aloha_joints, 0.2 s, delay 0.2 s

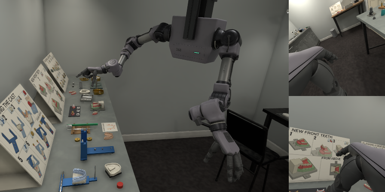R joints -44 68 109 -31 -53 144, 410 -564 194, 58 -11 -80, 41 -82 41, 72, tips 15 -12 123, 26 105 125, 5 44 74, -11 40 67, -27 37 60. L joints 21 8 80 -26 -78 72, 572 427 121, 16 -2 -99, -34 -94 -4, 96, tips 15 12 123, 26 -105 124, 5 -106 125, -16 -106 122, -40 -102 103. Torso joints 591. Base. Camera 1264 560 596, -77 -55 -33, -61 79 9
[0.364, 0.146, 1.388, -0.446, -1.363, 1.250, 1.00, 0.015, 0.012, 0.123, 0.026, -0.105, 0.124, 0.005, -0.106, 0.125, -0.016, -0.106, 0.122, -0.040, -0.102, 0.103, -0.764, 1.183, 1.907, -0.537, -0.934, 2.521, 0.75, 0.015, -0.012, 0.123, 0.026, 0.105, 0.125, 0.005, 0.044, 0.074, -0.011, 0.040, 0.067, -0.027, 0.037, 0.060, 0.591, 0.000, 0.000, 0.000]

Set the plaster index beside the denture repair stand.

[0.364, 0.146, 1.389, -0.447, -1.363, 1.250, 1.00, 0.015, 0.012, 0.123, 0.026, -0.105, 0.124, 0.005, -0.106, 0.125, -0.016, -0.106, 0.122, -0.040, -0.102, 0.103, -0.859, 1.284, 1.915, -0.515, -0.841, 2.618, 0.74, 0.015, -0.012, 0.123, 0.026, 0.104, 0.124, 0.005, 0.044, 0.074, -0.011, 0.040, 0.066, -0.027, 0.037, 0.060, 0.591, 0.000, 0.000, 0.000]
